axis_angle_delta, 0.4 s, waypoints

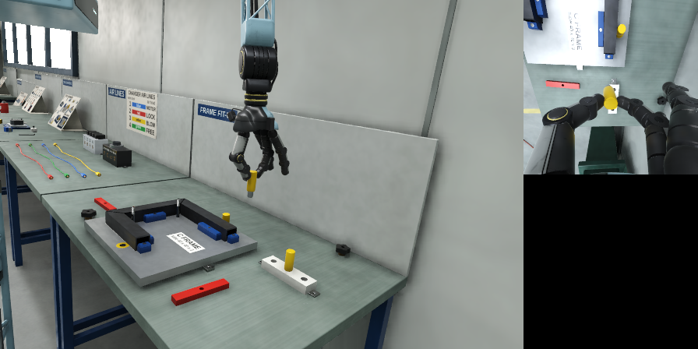R 564 78 264, 6 2 -100, 91 41 7, 17, tips 0 -22 175, 30 95 176, 0 19 176, -30 95 176. Camera 277 -773 481, 34 91 -24, 94 -32 10

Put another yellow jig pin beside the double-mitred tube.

position: -10.2 13.7 1.1; rotation: -0.21 0.97 -0.07 0.4; gripper: 0.3; thumb: 0.0 2.1 -0.9; index: 0.0 0.0 0.0; middle: 0.0 -3.0 -1.4; ring: 0.0 0.1 0.0
